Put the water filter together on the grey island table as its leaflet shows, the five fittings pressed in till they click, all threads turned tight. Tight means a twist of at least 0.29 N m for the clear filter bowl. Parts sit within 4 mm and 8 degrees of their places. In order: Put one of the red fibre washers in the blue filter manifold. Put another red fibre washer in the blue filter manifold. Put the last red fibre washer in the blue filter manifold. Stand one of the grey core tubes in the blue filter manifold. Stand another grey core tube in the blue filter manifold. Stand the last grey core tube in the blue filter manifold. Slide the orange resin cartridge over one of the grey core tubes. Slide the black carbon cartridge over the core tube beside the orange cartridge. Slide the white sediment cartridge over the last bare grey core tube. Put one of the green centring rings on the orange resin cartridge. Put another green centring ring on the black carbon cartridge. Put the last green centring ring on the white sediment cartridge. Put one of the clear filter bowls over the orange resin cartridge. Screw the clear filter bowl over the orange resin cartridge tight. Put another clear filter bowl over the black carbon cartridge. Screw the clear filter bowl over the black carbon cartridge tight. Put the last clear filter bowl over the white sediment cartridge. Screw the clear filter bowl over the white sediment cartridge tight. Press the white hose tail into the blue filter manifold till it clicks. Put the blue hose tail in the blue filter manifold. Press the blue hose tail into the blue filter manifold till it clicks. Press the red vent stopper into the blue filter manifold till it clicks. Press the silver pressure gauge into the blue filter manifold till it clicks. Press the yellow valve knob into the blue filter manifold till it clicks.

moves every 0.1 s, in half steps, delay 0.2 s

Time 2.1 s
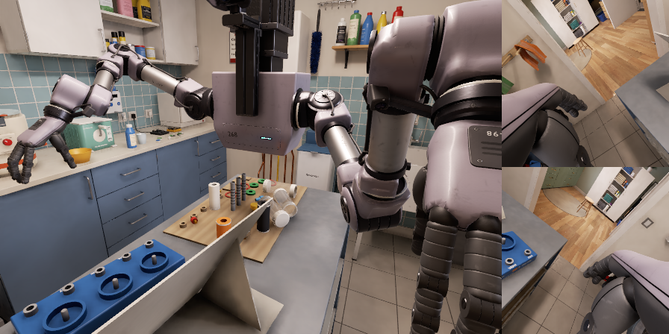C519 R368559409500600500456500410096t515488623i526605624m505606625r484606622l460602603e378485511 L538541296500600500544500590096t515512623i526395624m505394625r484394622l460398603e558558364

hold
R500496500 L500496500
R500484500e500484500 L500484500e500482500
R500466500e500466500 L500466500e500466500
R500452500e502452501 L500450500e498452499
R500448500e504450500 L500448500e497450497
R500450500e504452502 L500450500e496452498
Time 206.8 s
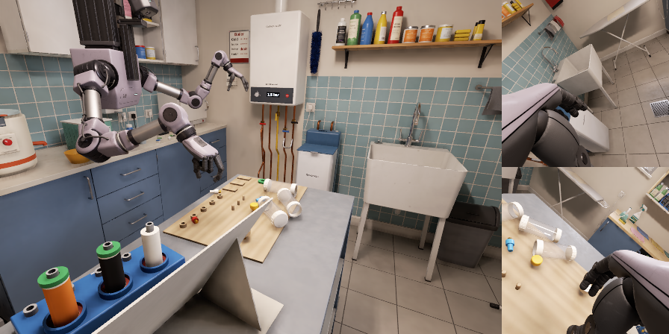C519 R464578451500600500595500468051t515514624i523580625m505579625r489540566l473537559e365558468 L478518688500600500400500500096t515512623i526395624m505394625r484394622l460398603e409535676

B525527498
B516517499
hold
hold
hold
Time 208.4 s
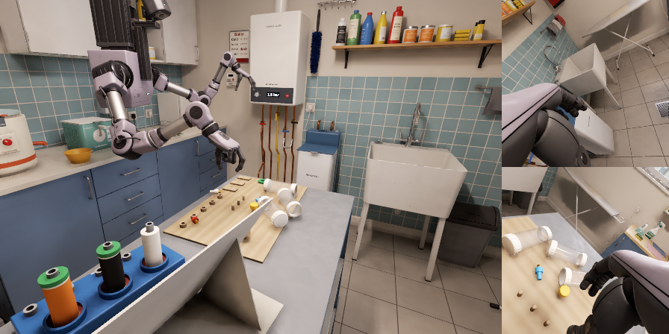C519 R482578477500600500598500483051t515514624i523580625m505579625r489540566l473537559e385564491 L489518699500600500400500500096t515512623i526395624m505394625r484394622l460398603e420535687

R547500599500470500500
R549500600500468500500
R547500599500468500500
R546502596500470500500
R547512599500470500500
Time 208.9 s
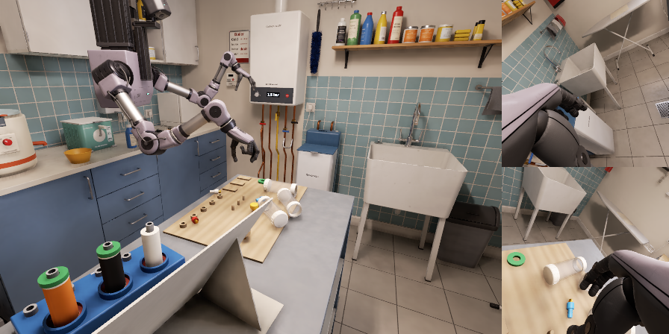C519 R494578503500600500599500512051t515514624i523580625m505579625r489540566l473537559e400566513 L489518699500600500400500500096t515512623i526395624m505394625r484394622l460398603e420535687

R545524594500470500500
R543542588501472498500
R539560582501474498500
R535574576500476500500
R532580568500478500500
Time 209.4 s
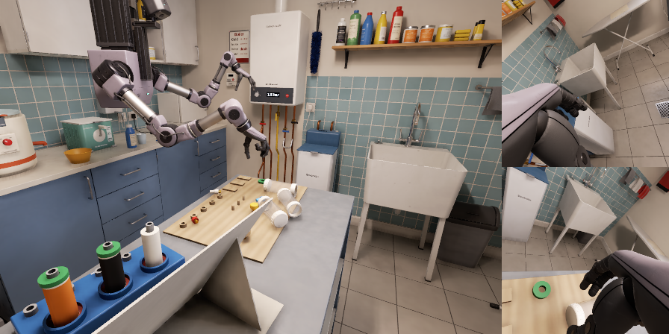C519 R507583528500600500592500538051t515514624i523580625m505579625r489540566l473537559e411561532 L489518699500600500400500500096t515512623i526395624m505394625r484394622l460398603e420535687

R527584556501482498500
R520580542501488498500
R512566526501492498500
R507540510
R501520498
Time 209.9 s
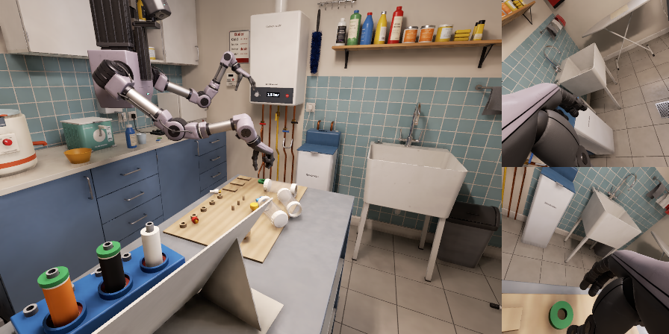C519 R514603544499600500584501555051t515514624i523580625m505579625r489540566l473537559e416555541 L489518699500600500400500501096t515512623i526395624m505394625r484394622l460398603e420535687

hold
R501502498
hold
hold
hold
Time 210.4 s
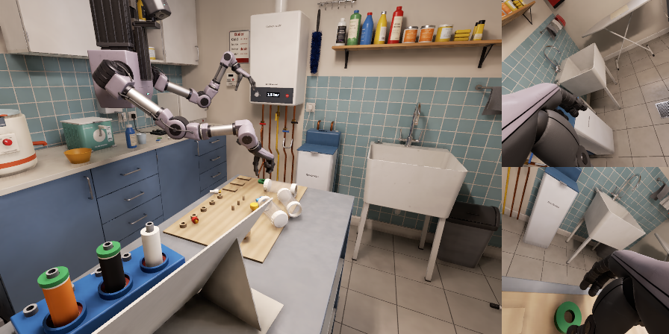C519 R515609546500600500583500556051t515514624i523580625m505579625r489540566l473537559e417554541 L489518699500600500400500501096t515512623i526395624m505394625r484394622l460398603e420535687

R498514499
R498528499
R498540499
R501540498t500502500i500499500m500499500
R501532498t500505500i500495500m500496500
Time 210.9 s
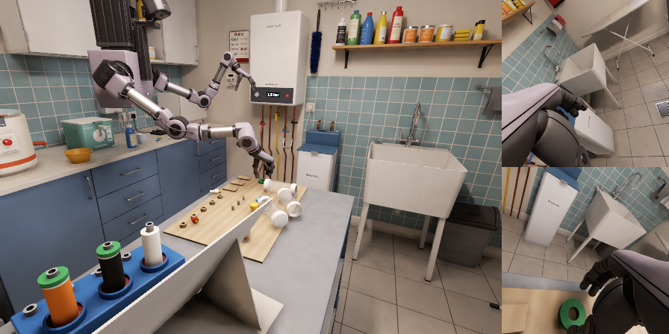C519 R515613545500600500583500556051t515514624i523580625m505579625r489540566l473537559e417554541 L489518699500600500400500501096t515512623i526395624m505394625r484394622l460398603e420535687

R500518500t500505500
R500508500t500505500i500495500m500496500
Rt500504500i500496500m500496500
Rt500504500i500496500m500496500
Rt500499500i500496500m500501500
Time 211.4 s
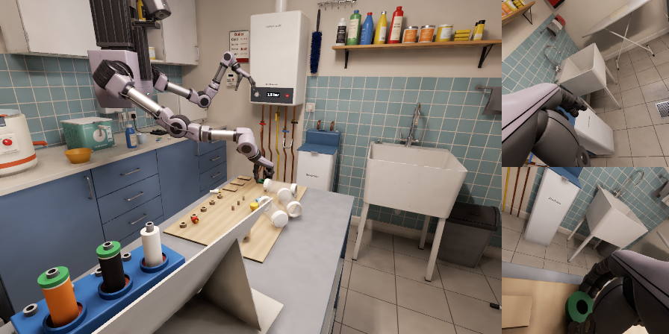C519 R515618545500600500583500556041t515519624i523575625m505575625r489540566l473537559e418553540 L489518699500600500400500501096t515512623i526395624m505394625r484394622l460398603e420535687

Rt500503500i500499500m500499500
Rt501508499i500498500m500497500r500500498l500500499
Rt501514498i500496499m500494499r500500497l500500497
Rt501514497i500495499
R500494500t501514497i499493499m500493498r500500497
R500482500r500500497l500500498
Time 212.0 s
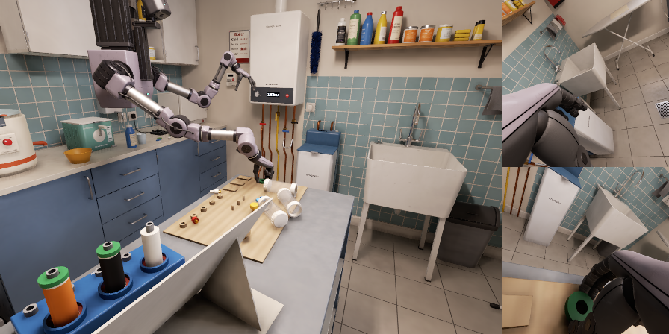C519 R515618545500600500583500556038t515521624i523573625m505574625r489540564l473538557e418553540 L489518699500600500400500501096t515512623i526395624m505394625r484394622l460398603e420535687

R497460492500504500500i499492499l500500498
R492434479500508500500r500500497l500500498
R484418459499512497500l500501498
R477412445499516497500
R471418434501520498500r500501497l500501498
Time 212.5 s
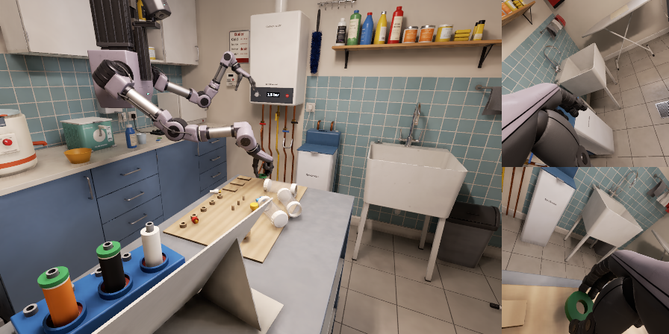C519 R514608542501600500585499553037t515521624i523573626m505573625r489540560l473538554e416556540 L489518699500600500400500501096t515512623i526395624m505394625r484394622l460398603e420535687

R470416427501524498500
R467422423499524497500
R468424426499524497500r500501499l500501499
R466432420499524497500
R462440410499528497500
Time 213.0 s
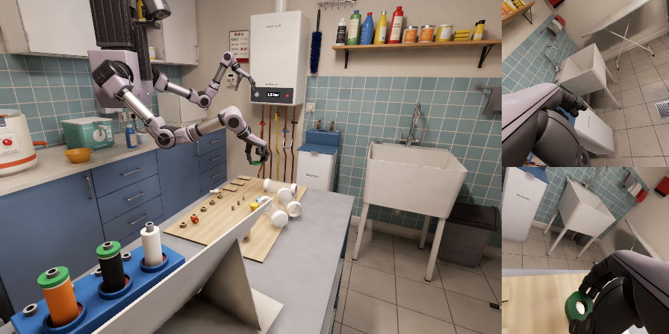C519 R506587525504600499594497535037t515521624i523573626m505573625r488541556l473539552e408564531 L489518699500600500400500501096t515512623i526395624m505394625r484394622l460398603e420535687

R459460404498530499500
R459482404498530499500
R457494398497532497500
R456500400497532497500
R457500403497530497500
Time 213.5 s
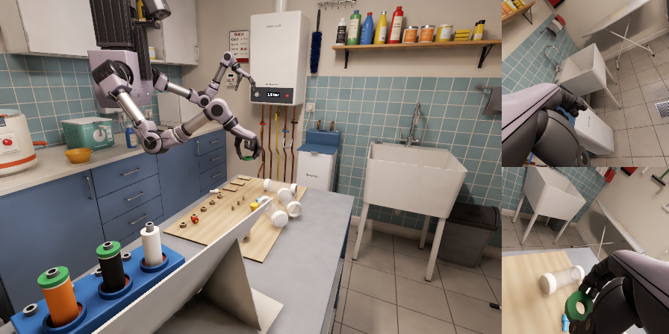C519 R496576501506600497599494510037t515521624i523573626m505573625r488542556l472540551e400566515 L489518699500600500400500501096t515512623i526395624m505394625r484394622l460398603e420535687

R462500412497528497500
R470500427496524498500
R481500451496516498500
R488500473498508499500
hold
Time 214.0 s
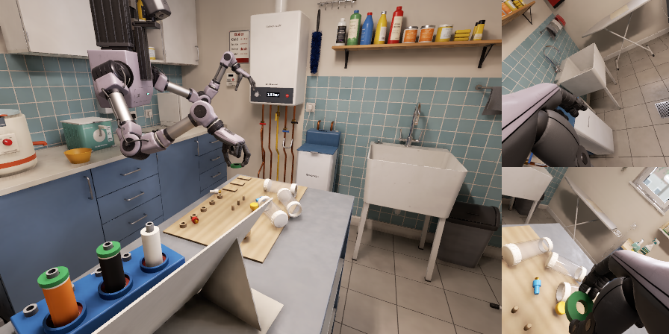C519 R486575478508599492598491485037t515521624i523573626m505573625r488542556l472540551e387566497 L489518699500600500400500501096t515512623i526395624m505394625r484394622l460398603e420535687

hold
hold
hold
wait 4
B503501497
B513504487
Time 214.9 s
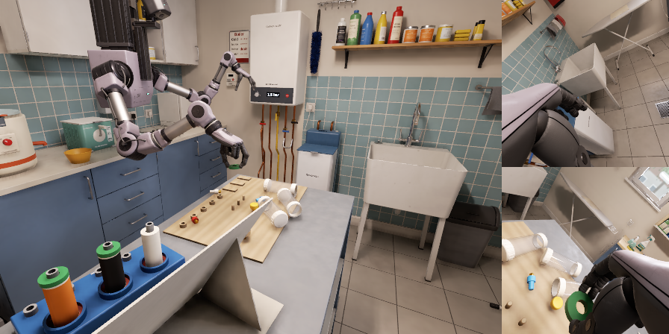C519 R485575476508599492598491483037t515521624i523573626m505573625r488542556l472540551e385565494 L489518699500600500400500501096t515512623i526395624m505394625r484394622l460398603e420535687

R502500501 B527509473
B541513459
B551516450
B557517443
B557517444
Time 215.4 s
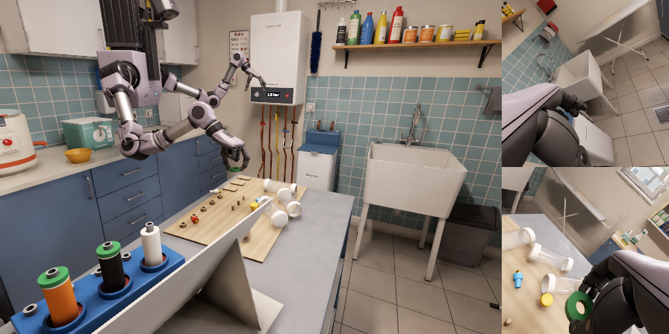C519 R486576467507599491596491474037t515521624i523573626m505573625r488542556l472540551e388565494 L511518689500600500400500509096t515512623i526395624m505394625r484394622l460398603e436535685

B554516446
B547514453
B536511464
B521507478
hold
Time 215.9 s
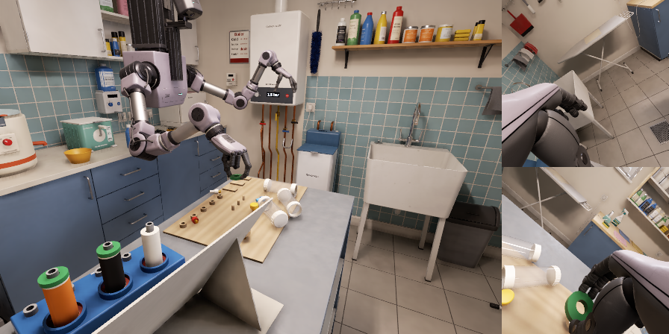C519 R488575449505599490590491457037t515521624i523573626m505573625r488542556l472540551e397565494 L554518662500600500404500528096t515512623i526395624m505394625r484394622l460398603e482535671

hold
hold
hold
hold
hold
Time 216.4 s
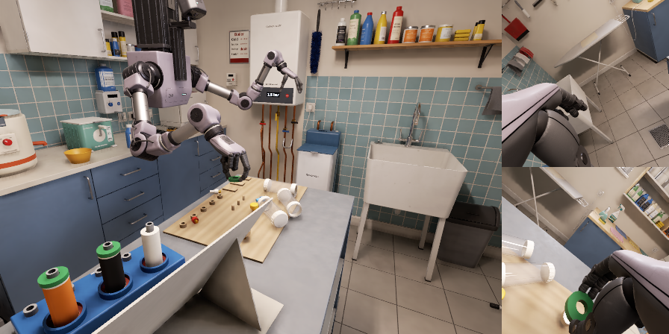C519 R488575446505599490589491454037t515521624i523573626m505573625r488542556l472540551e398565494 L559518658500600500405500531096t515512623i526395624m505394625r484394622l460398603e490535667

R492500490500504500500
R481500478498508499500
R463500456498516499500
R449500439496524498500
R438498425496528498500
R431500420496532498500
